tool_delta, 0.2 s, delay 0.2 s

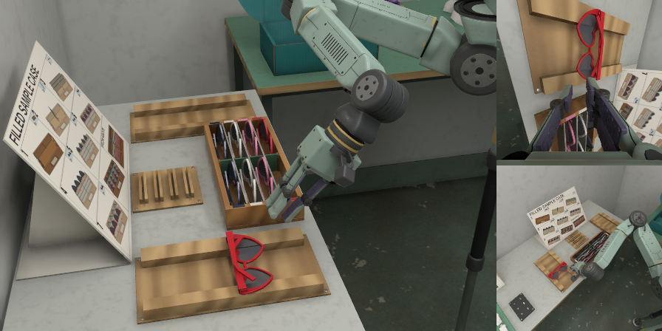R 38 615 859, -63 77 -11, -76 -64 -14, 22. Base. Camera 693, -2 52 85, 100 3 0

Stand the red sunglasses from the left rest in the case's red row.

R530495511495500500500 B500500500
